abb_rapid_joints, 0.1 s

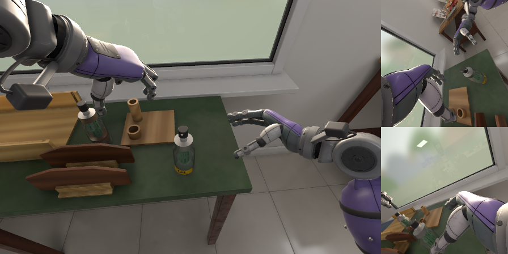R joints 19 30 13 131 68 -59 46, 446 -156 156, 15 88 -45, 98 -17 0, 96, tips 15 -11 123, 21 104 125, 4 104 125, -12 104 122. L joints 145 50 -104 127 79 -54 15, 474 75 257, 31 16 -94, -46 89 0, 80, tips 15 1 125, 24 -94 125, 7 -95 125, -10 -40 66. Torso joints 403. Base. Camera 175 -11 483, 68 -9 -73, -14 -99 0
T_ROB_R: MoveAbsJ [19.5,30.2,12.8,131.1,67.5,-59.0,46.3], vmax, fine, tool0;
T_ROB_R: g_MoveTo 96.0;
T_ROB_R: Set_thumb [14.8,-10.7,123.3];
T_ROB_R: Set_index [21.1,104.3,124.6];
T_ROB_R: Set_middle [4.1,104.3,124.8];
T_ROB_R: Set_ring [-12.1,104.3,121.6];
T_ROB_L: MoveAbsJ [145.0,49.8,-103.7,126.7,78.7,-53.9,15.4], vmax, fine, tool0;
T_ROB_L: g_MoveTo 79.9;
T_ROB_L: Set_thumb [15.1,0.7,124.7];
T_ROB_L: Set_index [23.7,-93.8,125.0];
T_ROB_L: Set_middle [6.7,-94.5,125.1];
T_ROB_L: Set_ring [-9.8,-40.4,66.1];
Set_torso [403.0];
Set_base [0.0,0.0,0.0];

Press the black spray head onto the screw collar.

Stop;
